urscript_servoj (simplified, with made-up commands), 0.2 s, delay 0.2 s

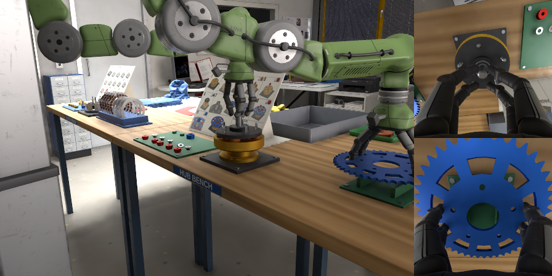R joints 30 28 36 29 143 112 33, 564 -475 912, 0 -1 -100, 16 99 -1, 126, tips 19 -74 145, 18 75 145, -18 75 145, -18 -74 146. L joints -31 11 69 23 47 -130 -31, 522 -65 1007, -1 0 -100, 32 95 0, 14, tips 18 15 147, 18 -15 147, -18 -14 147, -18 15 147. Torso joints 798. Base. Camera -272 -695 1183, 70 67 -25, 69 -72 -3
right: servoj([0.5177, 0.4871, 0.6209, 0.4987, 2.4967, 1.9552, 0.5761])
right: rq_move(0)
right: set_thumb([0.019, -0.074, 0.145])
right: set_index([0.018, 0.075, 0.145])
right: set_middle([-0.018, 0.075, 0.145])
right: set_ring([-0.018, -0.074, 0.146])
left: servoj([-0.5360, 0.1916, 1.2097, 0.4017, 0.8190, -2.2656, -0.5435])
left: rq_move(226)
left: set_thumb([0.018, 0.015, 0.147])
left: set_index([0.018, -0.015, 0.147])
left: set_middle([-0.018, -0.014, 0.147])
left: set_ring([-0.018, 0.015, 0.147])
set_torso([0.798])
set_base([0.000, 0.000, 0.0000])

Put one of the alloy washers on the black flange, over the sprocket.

right: servoj([0.3991, 0.2221, 0.9446, 0.6250, 2.3329, 2.2402, 0.5301])
right: rq_move(16)
right: set_thumb([0.018, -0.044, 0.151])
right: set_index([0.018, 0.027, 0.151])
right: set_middle([-0.018, 0.026, 0.151])
right: set_ring([-0.018, -0.025, 0.151])
left: servoj([-0.4245, 0.0616, 1.4062, 0.4173, 0.9192, -2.4147, -0.6256])
left: rq_move(214)
left: set_thumb([0.019, 0.018, 0.146])
left: set_index([0.018, -0.019, 0.147])
left: set_middle([-0.018, -0.018, 0.146])
left: set_ring([-0.018, 0.019, 0.146])
set_base([0.000, 0.000, -0.0001])
